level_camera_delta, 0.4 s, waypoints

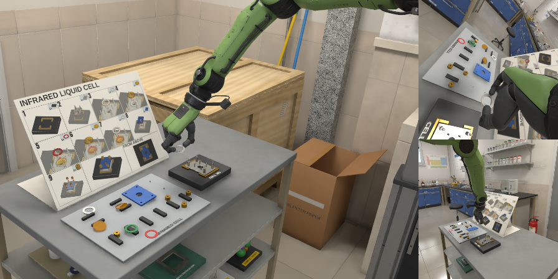R -50 550 1093, -1 98 21, -78 12 -62, 15, tips 17 26 107, 17 67 108, 6 45 63, -10 43 56. Base. Camera 658, 3 42 91, 100 -7 0

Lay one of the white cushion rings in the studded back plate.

R548529541500463501485t500505498i501494498m500500500r500500500
